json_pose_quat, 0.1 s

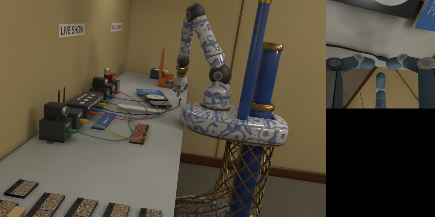R 267 -372 60, 3 -48 -88, 5 -88 48, 23, tips 0 -20 133, 17 9 132, -17 10 133. Base. Camera 220 1637 508, 6 -96 -27, -99 -10 12
{"arm": {"position": [0.267, -0.372, 0.060], "rotation": [0.246, 0.969, 0.027, 0.007], "gripper": 0.023, "thumb": [0.000, -0.020, 0.133], "index": [0.017, 0.009, 0.132], "middle": [-0.017, 0.010, 0.133]}, "base": [0.000, 0.000, 0.000]}

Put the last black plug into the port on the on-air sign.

{"arm": {"position": [0.255, -0.392, 0.059], "rotation": [0.255, 0.967, 0.004, -0.001]}}
